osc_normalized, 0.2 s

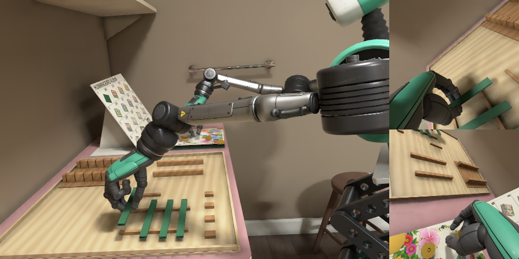R 677 12 58, 0 0 -100, 27 96 0, 4, tips 15 33 124, 16 61 126, 7 43 74, -10 41 66, -21 39 60. L 506 544 55, 4 2 -100, -86 -51 -5, 8, tips 15 -36 124, 24 -59 125, 7 -59 125, -10 -41 57, -22 -41 52. Base. Camera 17 993 385, 54 -80 -26, -84 -54 -7

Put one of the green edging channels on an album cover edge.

[0.000, 0.000, 0.000, 0.000, 0.000, 0.000, 0.92, 0.000, 0.000, 0.000, 0.000, 0.000, 0.000, 0.000, 0.000, 0.000, 0.000, 0.000, 0.000, 0.000, 0.000, 0.000, -0.002, -0.005, 0.216, 0.000, 0.000, 0.000, 1.00, 0.000, 0.000, 0.000, 0.000, 0.000, 0.000, 0.000, 0.000, 0.000, 0.000, 0.000, 0.000, 0.000, 0.000, 0.000, 0.000, 0.000, 0.000]
